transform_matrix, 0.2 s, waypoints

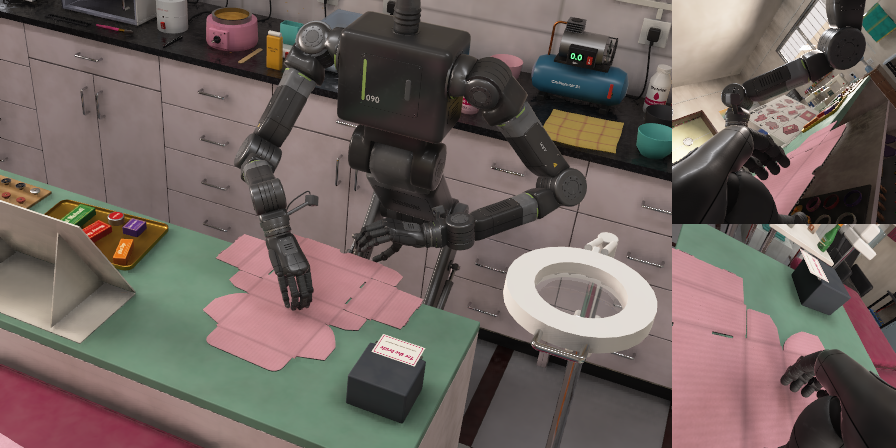R 540 -5 827, 0 0 -100, 55 83 0, 70, tips 15 4 124, 21 90 125, 5 89 125, -12 90 121, -28 91 109. L 305 71 825, 36 -61 -70, -36 61 -71, 50, tips 15 -15 124, 21 -80 126, 4 -80 126, -12 -80 121, -27 -82 109. Camera 1910 685 2005, -77 -34 -54, -43 90 5
right matrix: -0.834 0.551 -0.002 0.540 0.551 0.834 -0.001 -0.005 0.002 -0.002 -1.000 0.827; gripper: 0.070; thumb: 0.015 0.004 0.124; index: 0.021 0.090 0.125; middle: 0.005 0.089 0.125; ring: -0.012 0.090 0.121; little: -0.028 0.091 0.109
left matrix: -0.861 -0.359 0.360 0.305 -0.508 0.606 -0.612 0.071 0.001 -0.710 -0.705 0.825; gripper: 0.050; thumb: 0.015 -0.015 0.124; index: 0.021 -0.080 0.126; middle: 0.004 -0.080 0.126; ring: -0.012 -0.080 0.121; little: -0.027 -0.082 0.109

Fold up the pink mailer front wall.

right matrix: -0.834 0.552 -0.001 0.539 0.552 0.834 0.000 -0.005 0.001 -0.001 -1.000 0.812; index: 0.021 0.090 0.126; middle: 0.004 0.089 0.125
left matrix: -0.864 -0.355 0.358 0.327 -0.504 0.608 -0.613 0.070 0.000 -0.710 -0.704 0.815; thumb: 0.015 -0.014 0.124
